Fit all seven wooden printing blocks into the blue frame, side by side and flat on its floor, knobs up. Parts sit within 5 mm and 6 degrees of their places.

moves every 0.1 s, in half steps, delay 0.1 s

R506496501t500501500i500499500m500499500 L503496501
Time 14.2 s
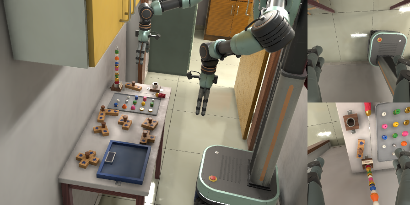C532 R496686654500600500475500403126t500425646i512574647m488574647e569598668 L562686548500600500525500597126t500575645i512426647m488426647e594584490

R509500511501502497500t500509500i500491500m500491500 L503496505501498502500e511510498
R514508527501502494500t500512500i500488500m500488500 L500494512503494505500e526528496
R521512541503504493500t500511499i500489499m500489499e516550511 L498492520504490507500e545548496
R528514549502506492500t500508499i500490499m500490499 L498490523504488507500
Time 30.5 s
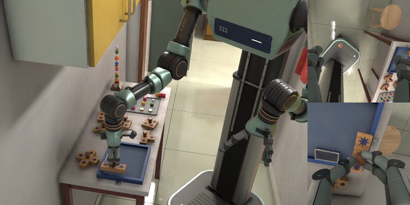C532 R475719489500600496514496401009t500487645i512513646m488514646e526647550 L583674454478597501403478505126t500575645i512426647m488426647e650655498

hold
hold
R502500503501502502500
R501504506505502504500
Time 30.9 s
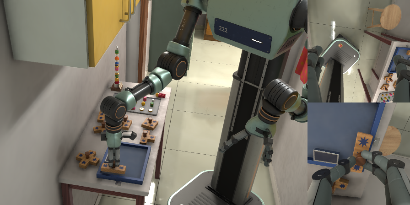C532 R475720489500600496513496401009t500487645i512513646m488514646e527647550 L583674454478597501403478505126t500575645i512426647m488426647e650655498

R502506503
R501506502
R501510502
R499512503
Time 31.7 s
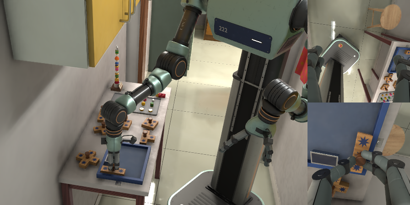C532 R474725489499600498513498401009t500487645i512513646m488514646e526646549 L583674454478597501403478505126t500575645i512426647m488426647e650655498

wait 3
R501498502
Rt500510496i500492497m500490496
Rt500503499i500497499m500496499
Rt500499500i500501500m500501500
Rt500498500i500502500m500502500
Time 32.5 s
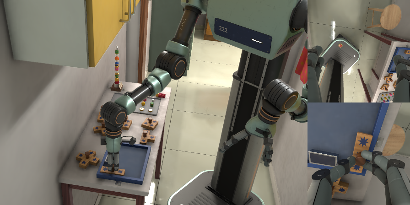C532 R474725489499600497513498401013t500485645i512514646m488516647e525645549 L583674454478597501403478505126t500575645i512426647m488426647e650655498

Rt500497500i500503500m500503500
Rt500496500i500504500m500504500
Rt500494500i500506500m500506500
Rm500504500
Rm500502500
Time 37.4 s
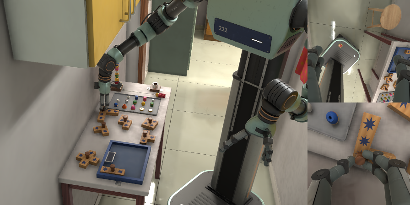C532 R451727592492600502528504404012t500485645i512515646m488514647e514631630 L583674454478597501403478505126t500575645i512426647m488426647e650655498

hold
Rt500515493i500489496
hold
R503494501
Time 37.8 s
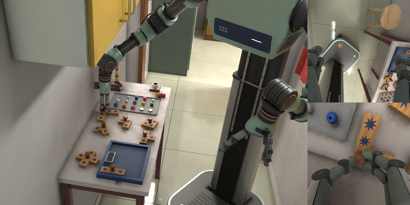C532 R451727592492600502528504404010t500486645i512513646m488512646e514631630 L583674454478598501403478505126t500575645i512426647m488426647e650655498

R503478501
R502460499
R504444495500506500500
R508436490500514500500
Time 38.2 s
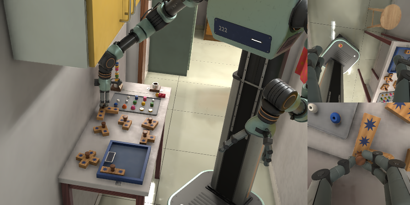C532 R451720592492600502526504404009t500487644i512514646m488513646e511625634 L583674454478598501403478505126t500575645i512426647m488426647e650655498

R520442478498522501500
R530456465497530499500
R543468445496540498500
R551478431497548499500
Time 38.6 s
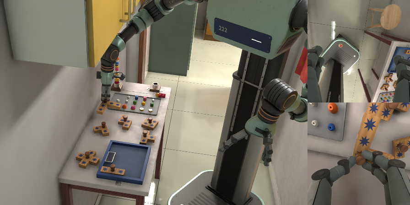C532 R457710584493600502504503400009t500487644i512514646m488513646e509619637 L583674454478598500403478505126t500575645i512426647m488426647e650655498

R559486421497552499500
R562494419497556499500
R565498415497558499500
R565498415497558499500
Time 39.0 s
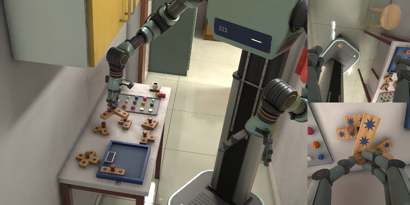C532 R469709569494600503468501405009t500487644i512514646m488513646e516631631 L583674454478598500403478505126t500575645i512426647m488426647e650655498

R564496418497556499500
R564498418497556499500
R563498416498556501500
R564498413498556501500
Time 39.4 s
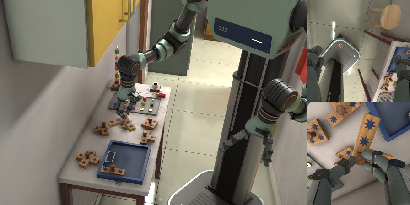C532 R484709548496600504427500431009t500487644i512514646m488513646e537651608 L583674454478598500403478505126t500575645i512426647m488426647e650655498

R565500415498556501500
R564502418500556500500
R558506426500550500500
R549514439498542501500
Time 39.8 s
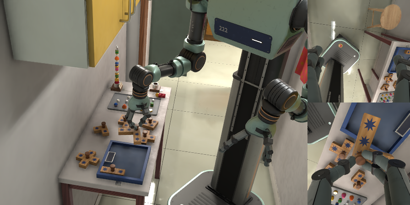C532 R496709532498600505407499463009t500487644i512514646m488513646e551656589 L583674454478598501403478505126t500575645i512426647m488426647e650655498

R535526457498530501500
R521534473500518500500
R510536489500508500500
R503534498
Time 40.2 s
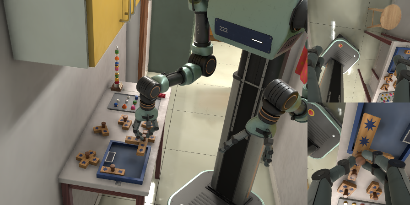C532 R503716523498600505402499482009t500487644i512514646m488513646e560656577 L583674454478597501403478505126t500575645i512426647m488426647e650655498

R501520502
R499504503
hold
hold
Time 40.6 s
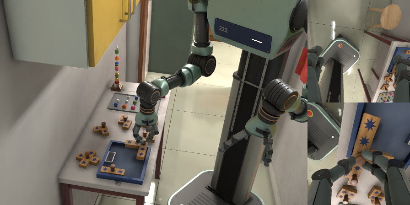C532 R503719523498600505402499482009t500487644i512514646m488513646e560656577 L583674454478597501403478505126t500575645i512426647m488426647e650655498

R501504502498498504500
R502510503497496507500t500513494i500488495m500487495
R502510503
R501510502
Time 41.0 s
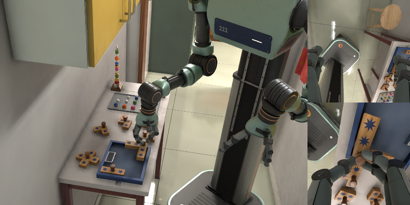C532 R503721523496600504402496481009t500487644i512513646m488513646e561656577 L583674454478597501403478505126t500575645i512426647m488426647e650655498

R500510500
R501512502
R504510502
R506506506
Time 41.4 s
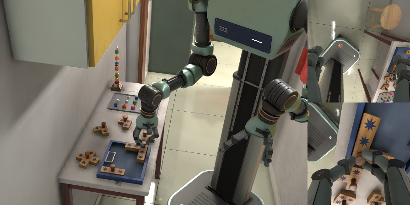C532 R503724523495600504402496481009t500487644i512513646m488513646e561656578 L583674454478597501403478505126t500575645i512426647m488426647e650655498

R506504506
R502504503
hold
hold
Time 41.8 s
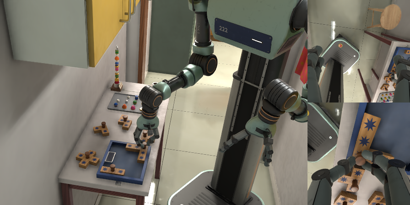C532 R504725524495600504402496481009t500487644i512513646m488513646e561656578 L583674454478597501403478505126t500575645i512426647m488426647e650655498

hold
Rt500507498i500494498m500494498
Rt500499500i500499500m500499500
Rt500499500i500501500m500501500
Rt500498500i500503500m500503500
Rt500497500i500504500m500504500
Rt500494500i500506500m500507500
Ri500505500
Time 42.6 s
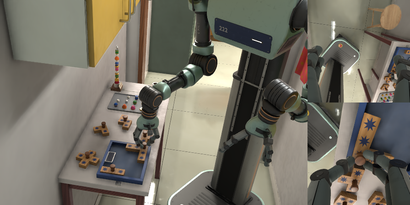C532 R504725524495600504402496481015t500484645i512517646m488516647e561656578 L583674454478597501403478505126t500575645i512426647m488426647e650655498

Ri500503500
R501498502
Rt500499500
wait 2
R501480502
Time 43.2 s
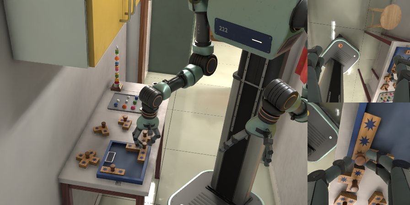C532 R504725524495600504402496481026t500478645i512521646m488521647e561656578 L583674454478597501403478505126t500575645i512426647m488426647e650655498

R502464503
R504458510498504501500
R504460521498510501500
R506468543499518498500
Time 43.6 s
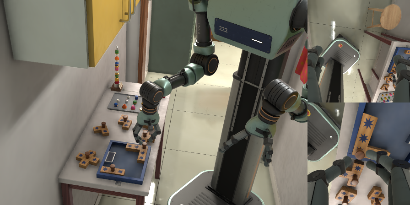C532 R504719524495600503402496482026t500478645i512521646m488521647e563655579 L583674454478597501403478505126t500575645i512426647m488426647e650655498

R507480564499526498500
R509488579497532499500
R511494585496534498500
R510496588496534498500
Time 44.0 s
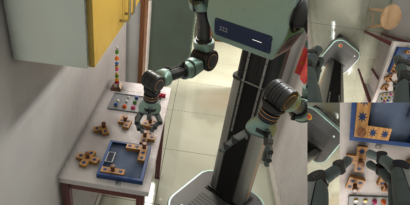C532 R506714537496600503400496500026t500478645i512521646m488522647e564655592 L583674454478597501403478505126t500575645i512426647m488426647e650655498

R510498588496534498500
R512502587498534497500
R511504585498534497500
R509510579499532498500
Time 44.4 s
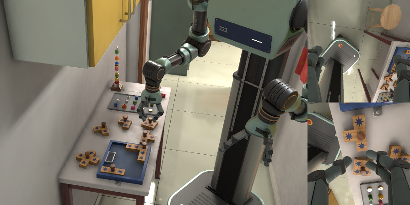C532 R508714556498600501403498526026t500478645i512521646m488522647e558648617 L583674454478597501403478505126t500575645i512426647m488426647e650655498

R510518569499528498500
R507524545499520498500
R503524524500510500500
R502516511500504500500
